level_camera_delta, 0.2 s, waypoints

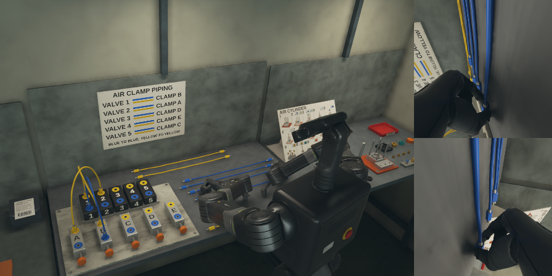R 464 1099 1472, 76 55 35, -41 -2 91, 0, tips 15 37 124, 16 60 126, 7 44 67, -10 40 60, -21 40 54. L 30 1100 1273, -76 56 -34, 43 2 -90, 0, tips 15 -38 122, 16 -61 124, 7 -45 62, -10 -43 56, -22 -42 51. Base. Camera 1110, 3 52 86, 100 -5 0

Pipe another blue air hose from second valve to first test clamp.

R501498499498500500500t505531485i507467483m500500498r500501498l500500499 L500497499499500499500t504474488i506528487m500500500r500500500l500500500 B500500500
